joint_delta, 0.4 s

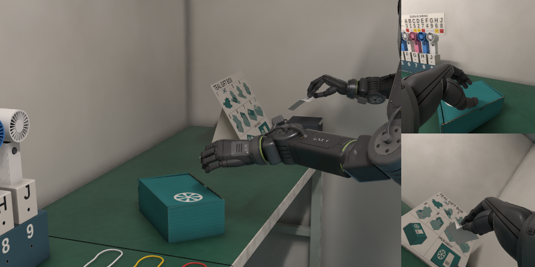R joints -45 42 32 93 4 34 48, 375 -525 988, 83 6 -56, 56 4 83, 0, tips 10 37 104, 18 40 105, 3 45 106, -11 41 101, -23 40 91. L joints 7 47 -41 114 -29 -37 125, 516 166 957, 56 -57 -60, -82 -48 -31, 30, tips 12 -18 104, 18 -61 105, 4 -60 106, -11 -61 102, -23 -62 91. Torso joints 829. Base. Camera 166 1533 1369, 26 -93 -24, -96 -27 -1

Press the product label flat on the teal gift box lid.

R549501406648476379473500t505504499i499497499m500497498r500500500l500500500 L747557320405687546232501t500500500r500500500l500500500 B500500500
